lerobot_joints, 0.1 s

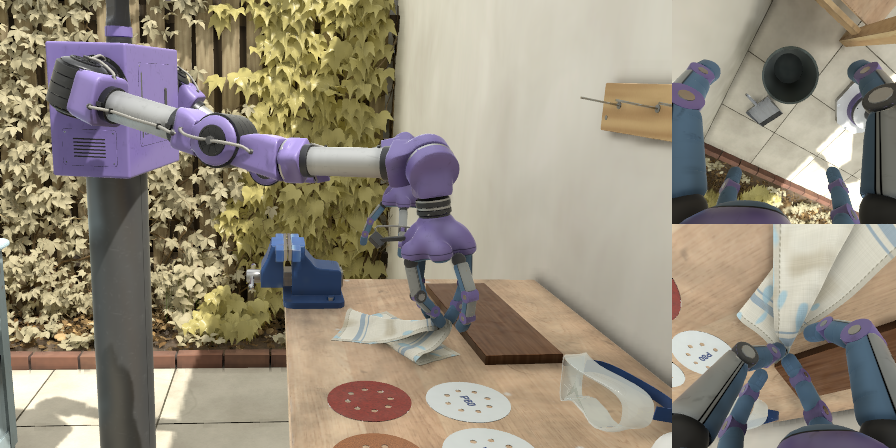R joints 70 17 21 36 -100 -18, 811 -498 951, 16 -5 -99, 84 53 11, 0, tips 0 -11 180, 47 0 179, 0 9 178, -47 0 179. L joints 49 0 55 47 -131 137, 736 258 892, 0 0 -100, 0 -100 0, 195, tips 0 110 179, 110 0 179, 0 -110 179, -110 0 179. Camera 717 -1598 1354, -9 97 -22, 99 10 3
{"right_j1.pos": 70.4, "right_j2.pos": 17.5, "right_j3.pos": 21.4, "right_j4.pos": 36.3, "right_j5.pos": -99.8, "right_j6.pos": -17.7, "right_grip.pos": 0, "right_thumb_x.pos": 0.0, "right_thumb_y.pos": -10.7, "right_thumb_z.pos": 179.5, "right_index_x.pos": 47.0, "right_index_y.pos": 0.0, "right_index_z.pos": 178.6, "right_middle_x.pos": 0.1, "right_middle_y.pos": 8.8, "right_middle_z.pos": 177.8, "right_ring_x.pos": -46.7, "right_ring_y.pos": -0.1, "right_ring_z.pos": 178.6, "left_j1.pos": 48.8, "left_j2.pos": 0.0, "left_j3.pos": 55.1, "left_j4.pos": 47.4, "left_j5.pos": -130.7, "left_j6.pos": 137.5, "left_grip.pos": 100, "left_thumb_x.pos": 0.0, "left_thumb_y.pos": 109.8, "left_thumb_z.pos": 178.8, "left_index_x.pos": 109.9, "left_index_y.pos": 0.0, "left_index_z.pos": 178.8, "left_middle_x.pos": 0.0, "left_middle_y.pos": -109.9, "left_middle_z.pos": 178.8, "left_ring_x.pos": -109.9, "left_ring_y.pos": 0.0, "left_ring_z.pos": 178.8}

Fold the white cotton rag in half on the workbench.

{"right_j1.pos": 70.6, "right_j2.pos": 17.0, "right_j3.pos": 20.7, "right_j4.pos": 35.2, "right_j5.pos": -97.5, "right_j6.pos": -18.3, "right_grip.pos": 0, "right_thumb_x.pos": 0.0, "right_thumb_y.pos": -9.4, "right_thumb_z.pos": 178.9, "right_index_x.pos": 46.9, "right_index_y.pos": 0.0, "right_index_z.pos": 178.7, "right_middle_x.pos": 0.0, "right_middle_y.pos": 5.2, "right_middle_z.pos": 175.1, "right_ring_x.pos": -47.0, "right_ring_y.pos": 0.0, "right_ring_z.pos": 178.7, "left_j1.pos": 48.7, "left_j2.pos": 0.0, "left_j3.pos": 55.2, "left_j4.pos": 47.4, "left_j5.pos": -130.8, "left_j6.pos": 137.5, "left_grip.pos": 100, "left_thumb_x.pos": 0.0, "left_thumb_y.pos": 109.8, "left_thumb_z.pos": 178.8, "left_index_x.pos": 109.9, "left_index_y.pos": 0.0, "left_index_z.pos": 178.8, "left_middle_x.pos": 0.0, "left_middle_y.pos": -109.9, "left_middle_z.pos": 178.8, "left_ring_x.pos": -109.9, "left_ring_y.pos": 0.0, "left_ring_z.pos": 178.8}
